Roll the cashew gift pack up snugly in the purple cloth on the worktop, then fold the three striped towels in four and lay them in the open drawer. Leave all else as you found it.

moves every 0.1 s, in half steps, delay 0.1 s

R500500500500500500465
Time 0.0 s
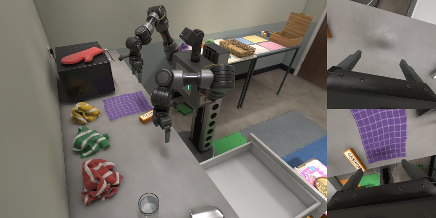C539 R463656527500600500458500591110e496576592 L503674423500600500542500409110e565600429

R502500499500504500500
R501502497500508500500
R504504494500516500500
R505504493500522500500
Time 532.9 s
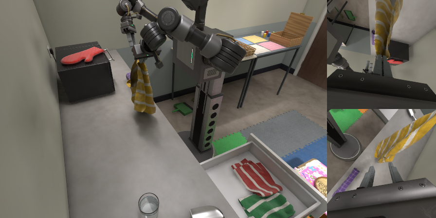C539 R461607534522585452477457413040e447563630 L480597465471572563409500458002e561570417

hold
hold
R501498502 L500498500
R498494505 L500492500
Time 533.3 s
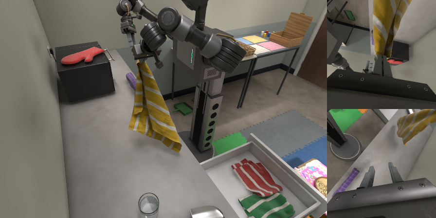C539 R461607534522585452477457413040e446563630 L480597465471572563409500458002e561570417

R496490511 L502486499497502499500
R494488514499502498500 L503480501496502500500
R494490519498504496500 L502474504494504501500
R493494521496508493500 L502474504492508502500e498460523
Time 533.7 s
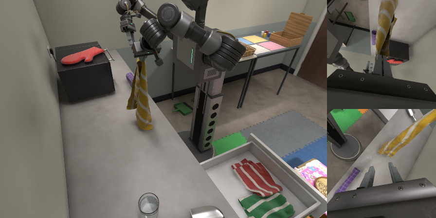C539 R461605536523585452476457413040e447562631 L480594465471573562409499459002e561568418

R494500523497510490500 L502472504488510504500e503452528
R494508525497514484500 L504472503487514506500e504450531
R496514524495518480500 L505472502487518509500e504454531
R494518525494522478500 L505472502486522512500e507454532
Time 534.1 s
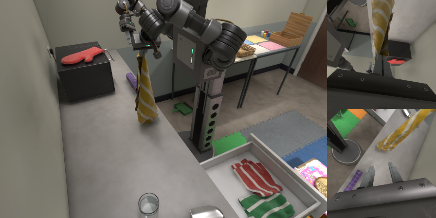C539 R459606541526581448466457416040e446566637 L480589466474577558406493466002e561560423

R494518525495522480500 L504472504484522512500e509452536
R494518525495520480500 L504472504484522512500e507454537
R496518524494520478500 L506472504486522512500
R496520520496520478500 L505474502486522512500
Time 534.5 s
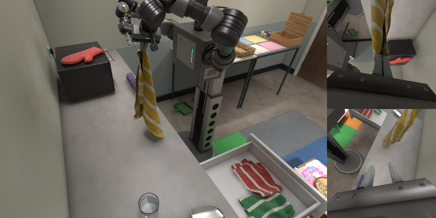C539 R458609545528576442450460423040e445575647 L481584466475580554403484480002e562550430

R496522515497518479500 L504480503486522512500
R497522508496516482500 L503484501488524512500
R499524503497512484500 L503488501490524512500
R501526497497510486500 L504492503490526512500
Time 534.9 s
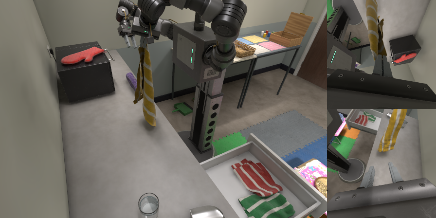C539 R458614548531570435434466433040e445583654 L482579467477583551404474500002e562544436

R503526492497508486500 L502494504490526512500
R503528492497510486500 L502494504491526513500
R501528493497510486500 L502496504491526513500
R501528493497510486500 L502494504490528512500
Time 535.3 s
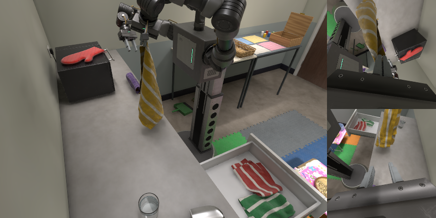C539 R458619547533565432427472438040e444589656 L482578467479585549408466519002e562540440

R501528493497508486500 L502494504490526512500
R501528493497508486500 L502494504490526512500
R501528493497508486500 L502496504491526513500
R502526490497510486500 L502494504491526513500
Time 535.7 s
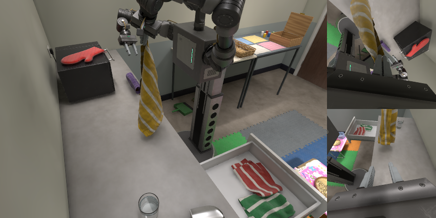C539 R458625545535561429421479443040e443595657 L483577468481586547416461537002e563538443

R502526490497510486500 L502494504490526512500
R501526493497510486500 L502494504488526512500e496490515
R500524496497508486500 L502494504490524512500
R501516497
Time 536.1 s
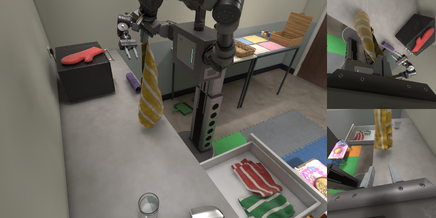C539 R458630544536556426416485448040e442601658 L483576468481588544426458553002e563535447

hold
hold
hold
hold
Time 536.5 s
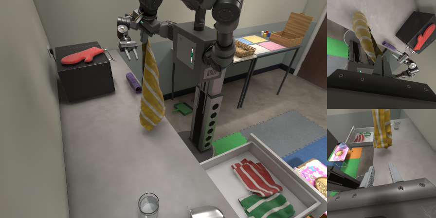C539 R458632543537554425414488450040e442603659 L483576469481588544431457558002e563535447

hold
hold
R498500501
hold
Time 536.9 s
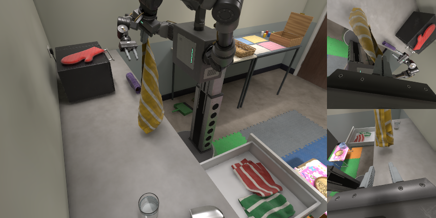C539 R458632543537554425414488450040e442603659 L483576469481588544431457558002e563535447

hold
hold
hold
R501510497499504494500 L501498502496512506500
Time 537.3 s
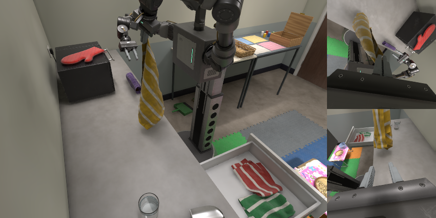C539 R458632543537554425414488450040e442603659 L483576469481588544431457558002e563535447

R501520493498508487500 L502496504492522511500
R501528493497510486500 L502494504490526512500e494494514
R501526493497508486500 L500494504490526512500
R499526494498508487500 L500496504490526512500
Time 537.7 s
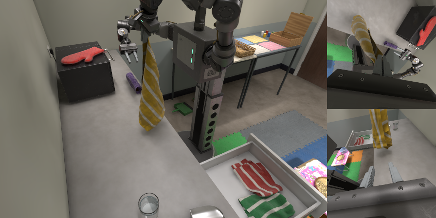C539 R458635542537551423412493453040e442606659 L483575469481589542440456567002e563534449

R502524490496508488500 L499496503491528513500e497496508
R505522487496508491500 L501496502493528512500
R506518486495506494500 L501498502493528512500
R504516485494504496500 L501498502493526512500
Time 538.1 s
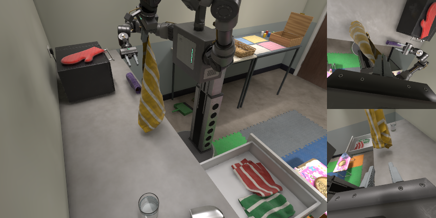C539 R459640540536546419409500459040e442611660 L483574470482590540460456580002e562533451

R504518485495504498500 L501500502495526512500e498502496
R504516485495506498500 L499500503495528512500
R505516484495506498500 L498500501495528512500
R505516484495506498500 L499500503495528512500
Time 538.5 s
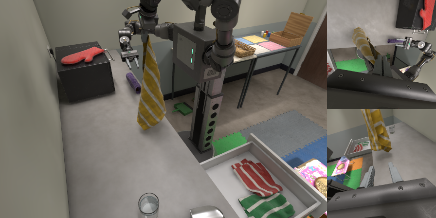C539 R459644537534542416408500462040e442615659 L483575470482590540480457588002e562533451

R506518486495504498500 L501498502495528512500e499504498
R506516486495504498500 L501498502495528513500
R505516484495504498500 L499500503495528513500
R505516482495504498500 L499500503495528512500
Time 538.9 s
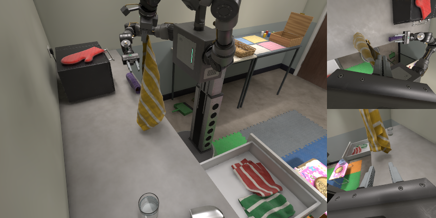C539 R460647534532539414406500465040e442619657 L483574471481590540501459591002e562533451

R505516484495504498500e498514492 L499500503493528512500e496500500
R505516487495506498500 L499500503493526512500
R506516486495506498500 L499500503495526512500
R505518484495506498500 L501500502495528512500
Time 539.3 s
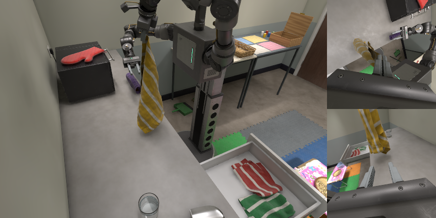C539 R461650531530536412405500467040e441622656 L482574471481590540519464591002e562533451

R505516484495504498500 L501498502495528512500e496502502
R505516484495504498500 L501500502495528512500
R504516485495504498500 L499500503495526512500
R504514485495504498500 L499500503495526512500
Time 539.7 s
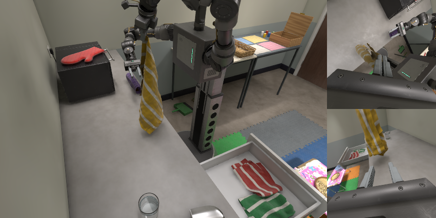C539 R462654527528532409404500471040e441627654 L482575471482590540541470586002e562533451

R504512489495504498500 L499498503496522511500
R504510489496504500500 L501498502497518508500e497502499
R503508492497504499500 L500500500496514506500
R503506492 L500500500496512506500
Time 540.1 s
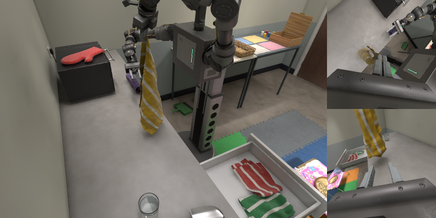C539 R463656525526529408404500473040e441631652 L482574472482590540554475580002e562532451

L498500501497508504500
R502502499 L501498502499504503500
hold
hold
